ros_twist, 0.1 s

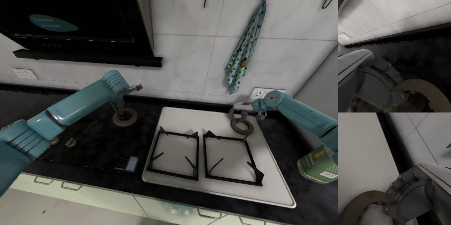R 646 -363 20, 0 0 -100, 84 54 0, 15, tips 15 31 124, 24 61 126, 6 61 125. L 625 244 108, 0 1 -100, -70 -71 0, 15, tips 16 -30 125, 24 -59 126, 6 -59 125. Base. Head 0 43. Camera 171 0 517, 73 0 -68, 0 -100 0

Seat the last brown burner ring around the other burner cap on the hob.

right_twist: {linear: {x: 0.000, y: 0.000, z: 0.000}, angular: {x: 0.00, y: 0.00, z: 0.00}}
right_gripper: {position: 0.000}
right_thumb: {thumb_x: 0.000, thumb_y: 0.000, thumb_z: 0.000}
right_index: {index_x: -0.003, index_y: -0.015, index_z: 0.000}
right_middle: {middle_x: 0.000, middle_y: 0.000, middle_z: 0.000}
left_twist: {linear: {x: 0.000, y: 0.000, z: 0.000}, angular: {x: 0.00, y: 0.00, z: 0.00}}
left_gripper: {position: 0.000}
left_thumb: {thumb_x: 0.000, thumb_y: 0.000, thumb_z: 0.000}
left_index: {index_x: 0.000, index_y: 0.000, index_z: 0.000}
left_middle: {middle_x: 0.000, middle_y: 0.000, middle_z: 0.000}
cmd_vel: {linear: {x: 0.000, y: 0.000}, angular: {z: 0.00}}
head: {pan: 0.00, tilt: 0.00}
